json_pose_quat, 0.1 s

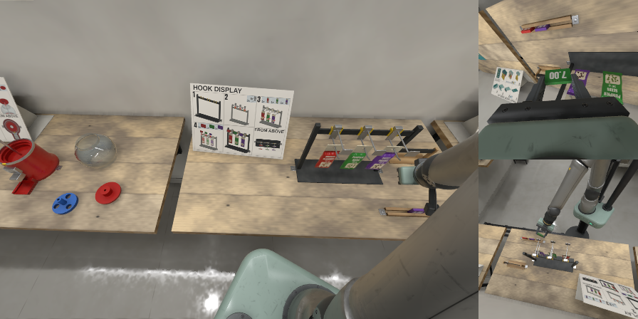R 522 -132 229, 55 -22 -81, -25 88 -41, 51. Base. Camera -6 186 773, 49 28 -83, 49 -87 0
{"arm": {"position": [0.522, -0.132, 0.229], "rotation": [0.263, -0.179, 0.933, -0.167], "gripper": 0.051}, "base": [0.000, 0.000, 0.000]}

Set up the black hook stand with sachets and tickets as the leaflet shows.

{"arm": {"position": [0.522, -0.127, 0.238], "rotation": [0.263, -0.176, 0.934, -0.163], "gripper": 0.040}}
